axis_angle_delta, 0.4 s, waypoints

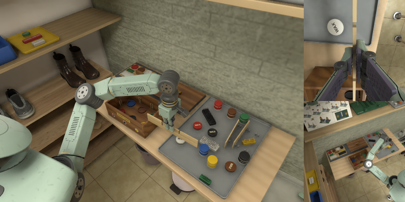R 617 -266 165, 0 0 -100, -97 25 0, 4. Base. Camera 87 -480 864, 64 35 -69, 41 -91 -8

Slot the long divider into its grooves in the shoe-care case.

position: 6.7 13.4 1.2; rotation: 0.41 0.34 -0.85 0.8; gripper: 0.0
